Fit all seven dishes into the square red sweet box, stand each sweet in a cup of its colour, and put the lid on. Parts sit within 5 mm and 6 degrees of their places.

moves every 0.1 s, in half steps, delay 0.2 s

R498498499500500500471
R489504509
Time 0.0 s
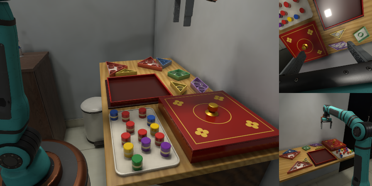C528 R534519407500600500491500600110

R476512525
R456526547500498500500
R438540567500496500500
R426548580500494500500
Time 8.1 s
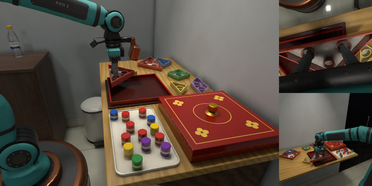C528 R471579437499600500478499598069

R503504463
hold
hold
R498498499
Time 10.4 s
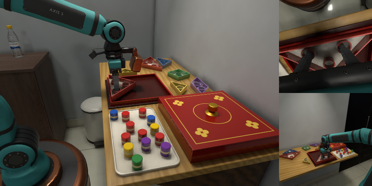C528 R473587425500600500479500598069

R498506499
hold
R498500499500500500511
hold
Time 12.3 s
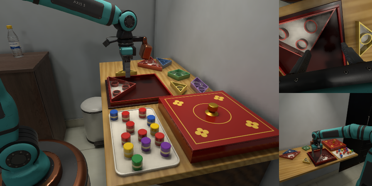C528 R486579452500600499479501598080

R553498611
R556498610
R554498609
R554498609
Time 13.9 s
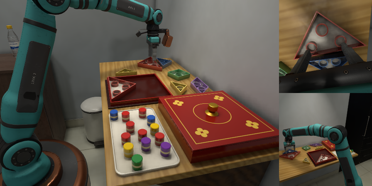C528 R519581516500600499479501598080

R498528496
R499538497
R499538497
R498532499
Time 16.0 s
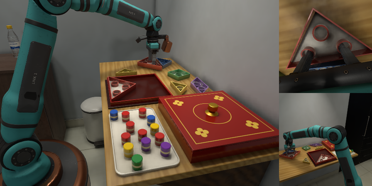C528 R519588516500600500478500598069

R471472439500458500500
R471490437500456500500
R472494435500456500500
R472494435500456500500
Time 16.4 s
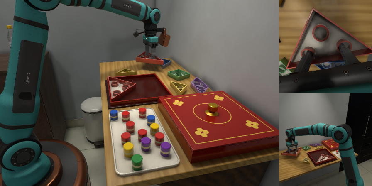C528 R514579506500600500455500589069

R472496438500456500500
R472496438500456500500
R471496437499458502500
R472494435499458502500
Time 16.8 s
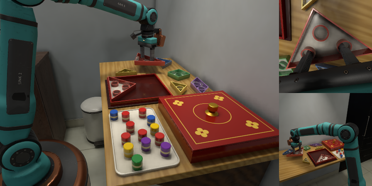C528 R509579495500600500432500573069

R471496437500456500500
R471496437500456500500
R471496437500456500500
R473494436500456500500
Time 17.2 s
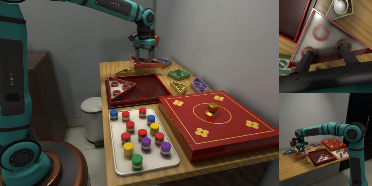C528 R505579485500600500417500555069

R472496438500456500500
R471496437500456500500
R471494437500456500500
R472496435499456502500
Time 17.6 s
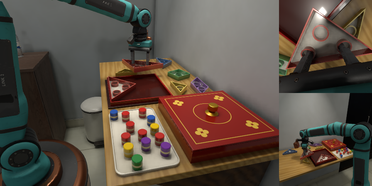C528 R499579473500600500404500526069

R471496437499458502500
R472498438500458500500
R473498440500460500500
R479502452498468499500
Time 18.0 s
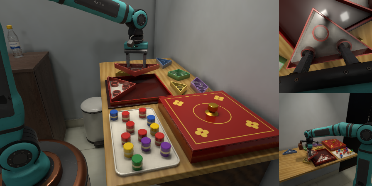C528 R495579463500600500400500502069

R485506465498478499500
R491506482500488500500
R494502491500494500500
hold
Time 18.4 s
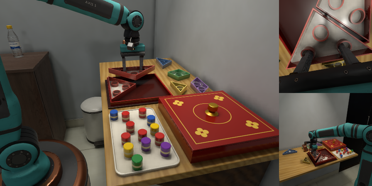C528 R491580454500600500402500481069

hold
hold
R499498497
R501502498
R501504498
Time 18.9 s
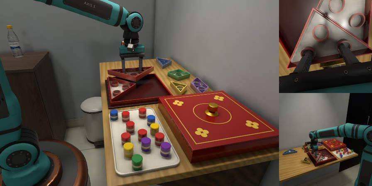C528 R491581453500600500402500479069

R498506499
R498508499
R498508499
R498508499
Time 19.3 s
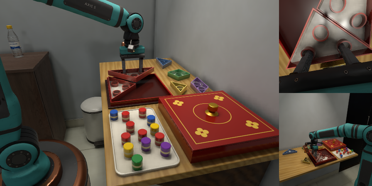C528 R491582453500600500402500479069

R497508498
R497508498
R498508499
R498508499
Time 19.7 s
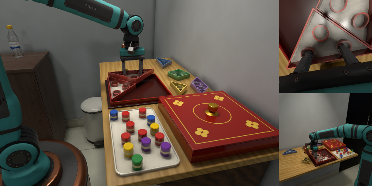C528 R491584453500600500402500479069

R498508499
R499508497
R499508497
R498508499
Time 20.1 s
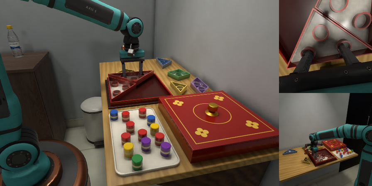C528 R491586453500600500402500479069

R498508499
hold
R498502499500500500511
hold
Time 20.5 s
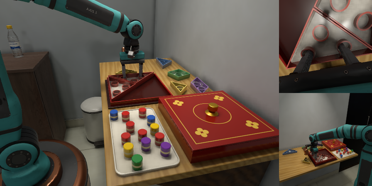C528 R491589453500600500402500479069

hold
hold
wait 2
R498474499
R502454504
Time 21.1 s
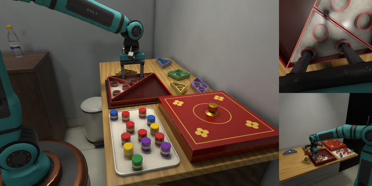C528 R491589453500600500402500479080

R520444531
R542452562500502500500
R562470590
R571484602500504500460
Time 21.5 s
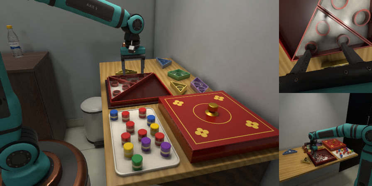C528 R494581458500600500402500479080

R573494605500502500460
R572498607500502500460
R573498605501502498478
R573498605501504498500
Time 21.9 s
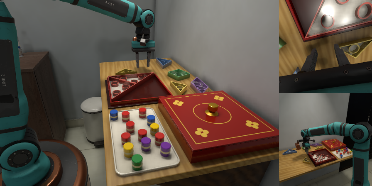C528 R507579477500600499402499481026

R573498605
R573498605
R572498604503502499500
R567500597
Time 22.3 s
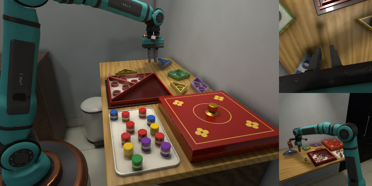C528 R521579496500600499402500482022

R555504579501502498500
R538508555500502500500
R519504530
hold
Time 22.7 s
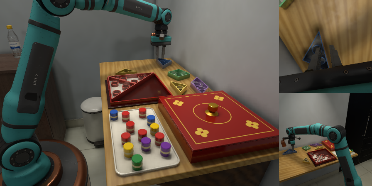C528 R532580511500600499401500484022

hold
hold
hold
R499514497
R501528498
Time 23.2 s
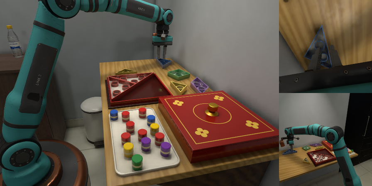C528 R533581513500600500401500484022

R501538498
R499536497
R498530496
R497524498
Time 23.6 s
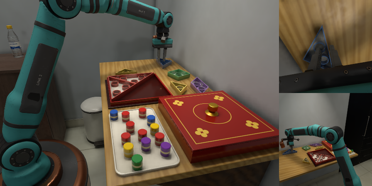C528 R533586513500600500401500484022

R498514499
R498504499
hold
R498496499501500498486
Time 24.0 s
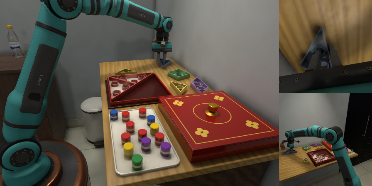C528 R533591513500600500401500484022

hold
hold
R499496497500500500500
hold
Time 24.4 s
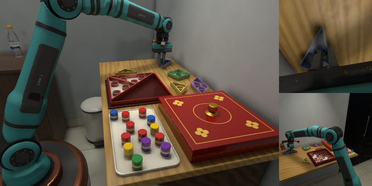C528 R533591513500600500401500484013

R499498497500500500495
hold
R497498498500500500504
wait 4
R498476496
R496456488500502500500
R491436463500508500500
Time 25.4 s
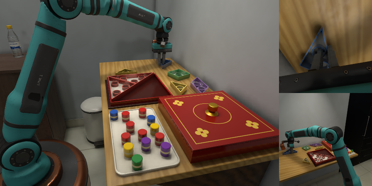C528 R533591513500600500401500484013

R484432431500514500500
R479448403500520500500
R475468387500524500500
R474488378500526500500
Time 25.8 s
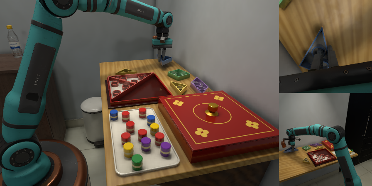C528 R532582507500600500401500488013

R475494377500526500500
R473494376500526500500
R473496376500524500500
R472496377500524500500
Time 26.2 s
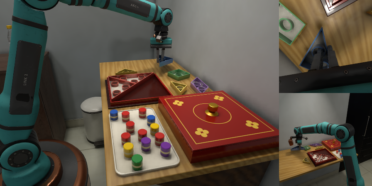C528 R527579484500600500400500506013

R474496378500526500500
R475496377498526499500
R473496376498526499500
R473496376498526499500
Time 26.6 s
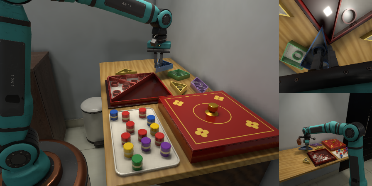C528 R522579462500600501402499521013

R474496378500526500500
R475496377500524500500
R474496378500524500500
R475498379498524499500
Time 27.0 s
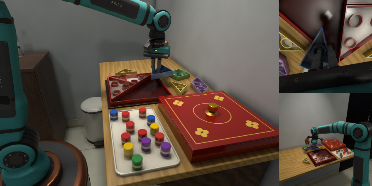C528 R518579440500600500407500537013

R475498387498524499500
R481504410498518499500
R487508438500512500500
R492506468
